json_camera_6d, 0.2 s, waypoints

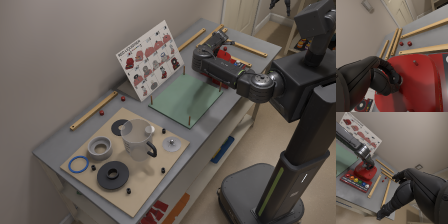R 553 -502 1474, 1 67 74, -69 -53 49, 81, tips 13 -10 103, 18 89 104, 3 90 105, -11 90 102, -24 88 86. L 277 -346 1778, 1 68 73, 14 73 -67, 24, tips 12 -23 104, 20 -60 105, 5 -58 105, -8 -34 53, -18 -33 48. Base. Camera 2051, -1 -67 -74
{"right": {"position": [0.553, -0.502, 1.474], "rotation": [-0.721, 0.520, -0.457, -0.693, -0.528, 0.492], "gripper": 0.081, "thumb": [0.013, -0.010, 0.103], "index": [0.018, 0.089, 0.104], "middle": [0.003, 0.090, 0.105], "ring": [-0.011, 0.090, 0.102], "little": [-0.024, 0.088, 0.086]}, "left": {"position": [0.277, -0.346, 1.778], "rotation": [0.990, -0.111, 0.089, 0.142, 0.726, -0.673], "gripper": 0.024, "thumb": [0.012, -0.023, 0.104], "index": [0.020, -0.060, 0.105], "middle": [0.005, -0.058, 0.105], "ring": [-0.008, -0.034, 0.053], "little": [-0.018, -0.033, 0.048]}, "base": [0.000, 0.000, 0.000]}

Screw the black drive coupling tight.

{"right": {"position": [0.554, -0.502, 1.474], "rotation": [-0.723, 0.516, -0.460, -0.691, -0.529, 0.492], "gripper": 0.081, "thumb": [0.013, -0.010, 0.103], "index": [0.018, 0.089, 0.104], "middle": [0.003, 0.090, 0.105], "ring": [-0.011, 0.090, 0.102], "little": [-0.024, 0.088, 0.086]}, "left": {"position": [0.277, -0.346, 1.777], "rotation": [0.728, 0.499, -0.470, -0.686, 0.541, -0.487], "gripper": 0.008, "thumb": [0.016, -0.044, 0.097], "index": [0.018, -0.045, 0.101], "middle": [0.005, -0.046, 0.100], "ring": [-0.008, -0.034, 0.049], "little": [-0.017, -0.033, 0.045]}, "base": [0.000, 0.000, 0.001]}
